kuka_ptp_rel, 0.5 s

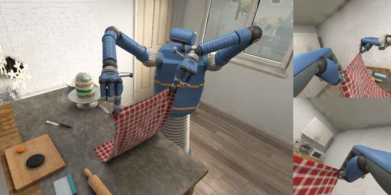R joints 141 40 25 82 -36 9 -12, 961 -403 478, 69 16 -71, 70 14 70, 0, tips 26 62 199, 30 86 201, 11 72 101, -19 69 90. L joints 139 18 67 113 58 55 -59, 672 -120 465, 40 -39 -83, -90 -3 -43, 0, tips 27 -60 199, 32 -85 201, 11 -72 101, -19 -69 90. Torso joints 327. Camera 1649 -242 960, -86 -3 -50, -6 100 5

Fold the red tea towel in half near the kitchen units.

R: PTP_REL {A1 -9.02, A2 -13.83, A3 -6.21, A4 -4.50, A5 13.91, A6 11.36, A7 0.30}
L: PTP_REL {A1 -6.21, A2 2.07, A3 -5.83, A4 -1.83, A5 -6.33, A6 -2.53, A7 -2.08}
